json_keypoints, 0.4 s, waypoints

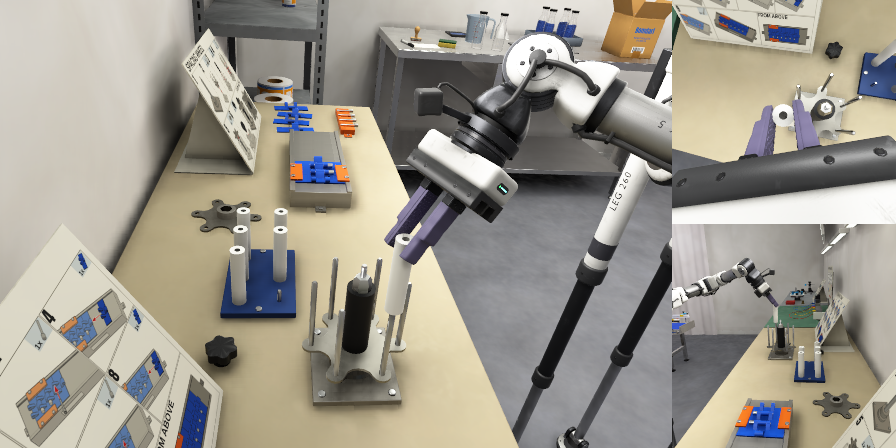R 764 56 252, 59 6 -81, 11 -99 0, 22. Camera 1017 438 546, -34 -78 -52, -93 36 7
{"arm": {"points": [693.1, 48.5, 348.4, 761.4, 76.5, 251.6, 765.9, 35.1, 251.7]}}

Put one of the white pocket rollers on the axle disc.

{"arm": {"points": [693.3, 48.6, 297.4, 762.7, 65.9, 200.6, 764.9, 46.0, 200.6]}}
